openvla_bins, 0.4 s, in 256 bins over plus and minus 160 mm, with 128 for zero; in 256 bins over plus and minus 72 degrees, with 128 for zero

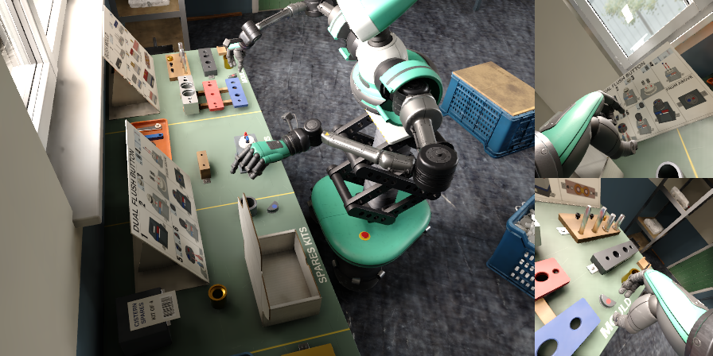R -130 -468 1893, 0 71 70, -57 -58 58, 36, tips 15 21 124, 23 72 125, 6 72 125, -10 40 66, -21 39 59. L -64 -15 1256, -58 72 38, 70 20 68, 38, tips 15 -11 124, 15 -83 125, 6 -43 74, -10 -41 66, -21 -39 60. Base. Camera 1047, 0 -71 -70

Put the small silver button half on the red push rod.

126 131 129 128 128 128 92 128 130 128 128 127 128 128 126 128 128 128 128 128 128 128 128 128 127 128 128 128 100 128 128 128 128 128 128 128 128 128 128 128 128 128 128 128 128 128 128
